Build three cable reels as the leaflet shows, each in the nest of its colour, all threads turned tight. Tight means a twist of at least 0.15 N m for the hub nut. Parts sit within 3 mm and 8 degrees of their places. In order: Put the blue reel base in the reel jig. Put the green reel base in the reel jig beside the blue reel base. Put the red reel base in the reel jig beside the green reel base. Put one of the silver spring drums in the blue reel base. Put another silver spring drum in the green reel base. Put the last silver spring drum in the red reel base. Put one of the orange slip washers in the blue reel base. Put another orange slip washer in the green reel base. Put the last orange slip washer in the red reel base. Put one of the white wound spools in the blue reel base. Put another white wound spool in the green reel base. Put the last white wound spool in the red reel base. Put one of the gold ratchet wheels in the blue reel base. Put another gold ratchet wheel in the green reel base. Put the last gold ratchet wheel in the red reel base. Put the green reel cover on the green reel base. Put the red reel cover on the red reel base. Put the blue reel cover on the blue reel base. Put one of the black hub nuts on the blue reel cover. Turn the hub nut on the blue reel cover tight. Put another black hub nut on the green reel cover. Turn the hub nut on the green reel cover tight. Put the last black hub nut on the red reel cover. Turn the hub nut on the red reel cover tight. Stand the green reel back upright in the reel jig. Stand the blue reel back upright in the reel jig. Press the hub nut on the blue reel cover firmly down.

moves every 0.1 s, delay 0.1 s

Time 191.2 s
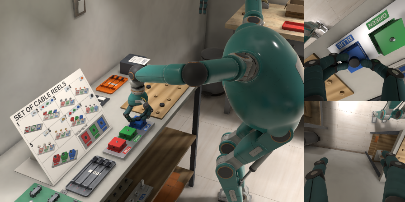C531 R578693829499600500475500403126t500425646i512574647m488574647e645669822 L486752622500600500428500431024t500521630i512480631m488480631e539670576

L500500501500449500500m500505500
L500500501500462500500t500498500i500505500m500505500
L500500500500483500500t500500499i500500499m500501500
L501500500500496500500t500498498i500500499m500502498
Lt500496497i500502498m500503497
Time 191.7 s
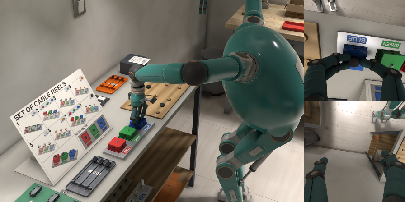C531 R578693829500600500475500403126t500425646i512574647m488574647e645669822 L486753622500600500464500407018t500519629i512484630m488483631e539669576

Lt500495498m500504498
Li500503499m500504498
L500500500500505500500t500493498i500504499m500506498
L500500500500522500500t500488494i500509496m500511495
L499501500500539500500t500483490i500513493m500515492e500500500
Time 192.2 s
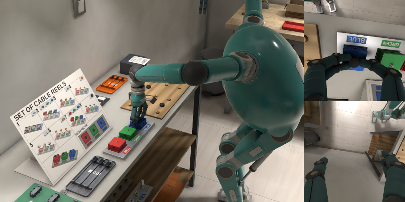C531 R578693829500600500475500403126t500425646i512574647m488574647e645669822 L486752622500600500452500413016t500518629i512485630m488483630e539670576

L499501500500547500500
L500501500500548500500t500484491m500515493
L500501500500548500500t500483490i500514493m500516492e500500500
L500502500500548500500t500485491i500512494m500514493
L500502501500548500500t500483489i500513493m500515492
